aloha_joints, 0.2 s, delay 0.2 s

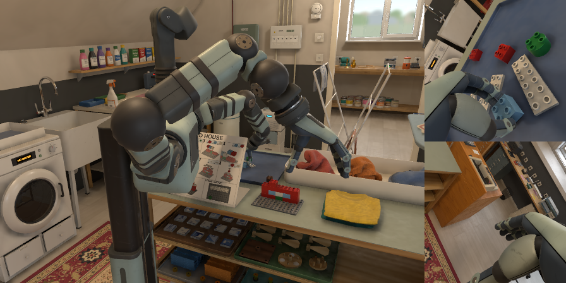R joints 170 59 50 103 84 -19 -53, 435 -355 442, 0 0 -100, 100 0 0, 81, tips 13 -10 103, 18 89 104, 3 90 105, -11 90 102. L joints 106 44 -19 67 36 -34 77, 273 672 36, -1 -1 -100, 82 -57 0, 26, tips 13 -19 104, 20 -58 105, 5 -58 105, -8 -35 49. Torso joints 795. Base. Camera 311 -975 701, -12 94 -31, 99 12 -2
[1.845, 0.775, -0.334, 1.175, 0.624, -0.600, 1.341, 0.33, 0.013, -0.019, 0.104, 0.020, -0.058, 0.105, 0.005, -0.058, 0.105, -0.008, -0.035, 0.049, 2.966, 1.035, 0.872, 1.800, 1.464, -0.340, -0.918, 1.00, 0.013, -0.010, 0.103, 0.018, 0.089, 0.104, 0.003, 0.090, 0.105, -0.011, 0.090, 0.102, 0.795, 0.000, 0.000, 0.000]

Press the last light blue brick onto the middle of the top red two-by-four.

[2.129, 0.652, -0.444, 1.436, 0.646, -0.454, 1.203, 0.15, 0.014, -0.036, 0.100, 0.019, -0.049, 0.103, 0.005, -0.049, 0.102, -0.008, -0.035, 0.048, 2.964, 1.034, 0.872, 1.798, 1.463, -0.339, -0.919, 1.00, 0.013, -0.010, 0.103, 0.018, 0.089, 0.104, 0.003, 0.090, 0.105, -0.011, 0.090, 0.102, 0.795, 0.000, 0.000, 0.000]
